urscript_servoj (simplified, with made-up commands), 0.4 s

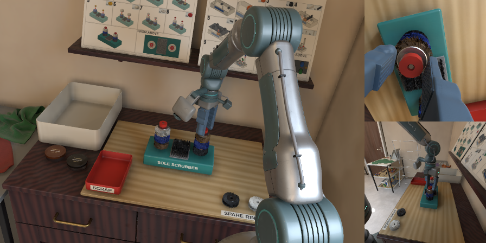R joints -13 40 91 2 50 -44, 610 139 172, -4 2 -100, -82 58 4, 37. Torso joints 330. Camera -409 270 855, 84 -5 -54, 1 -99 11
servoj([-0.2227, 0.7006, 1.5910, 0.0398, 0.8761, -0.7606])
rq_move(150)
set_torso([0.330])

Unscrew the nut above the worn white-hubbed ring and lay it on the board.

servoj([-0.2229, 0.7075, 1.5785, 0.0632, 0.8350, 0.1815])
